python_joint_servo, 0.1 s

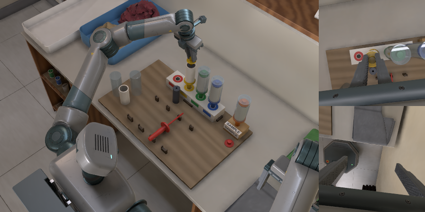R joints 5 133 22 92 -42 109 -162, 379 -468 478, 0 0 -100, 0 -100 0, 128. L joints 110 31 -89 74 -87 95 -137, 752 231 283, 26 0 -96, 0 -100 0, 18. Torso joints 584. Base. Camera -145 -535 1461, 41 45 -80, 74 -68 0
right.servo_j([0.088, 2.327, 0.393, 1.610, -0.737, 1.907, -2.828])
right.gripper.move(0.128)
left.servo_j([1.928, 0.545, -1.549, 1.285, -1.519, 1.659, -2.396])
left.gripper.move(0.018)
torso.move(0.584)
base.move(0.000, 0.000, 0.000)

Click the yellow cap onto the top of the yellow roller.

left.servo_j([1.928, 0.546, -1.549, 1.286, -1.519, 1.659, -2.395])
left.gripper.move(0.000)
